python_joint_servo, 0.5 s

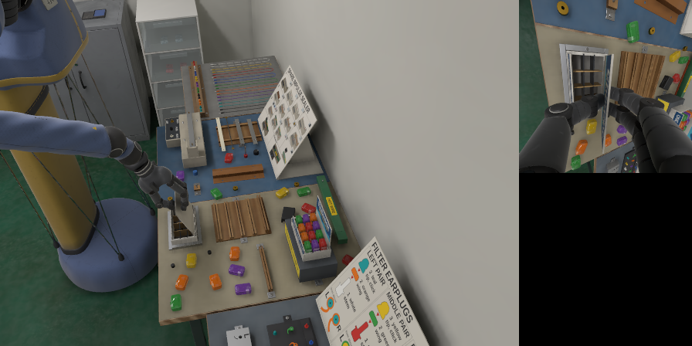R joints 70 83 -109 119 -28 -30 98, 581 -525 120, 45 2 -89, 88 17 44, 0, tips 0 -10 176, 15 8 177, -15 8 178. Torso joints 919. Base. Camera 889 -1562 1188, -2 74 -67, 100 0 -3
arm.servo_j([1.220, 1.455, -1.911, 2.081, -0.487, -0.527, 1.707])
arm.gripper.move(0.000)
arm.move_thumb(0.000, -0.010, 0.176)
arm.move_index(0.015, 0.008, 0.177)
arm.move_middle(-0.015, 0.008, 0.178)
torso.move(0.919)
base.move(0.000, 0.000, 0.000)

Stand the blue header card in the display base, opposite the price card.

arm.servo_j([1.239, 1.428, -1.894, 2.053, -0.570, -0.480, 1.752])
arm.move_thumb(0.000, 0.013, 0.162)
arm.move_index(0.015, -0.009, 0.169)
arm.move_middle(-0.015, -0.011, 0.168)
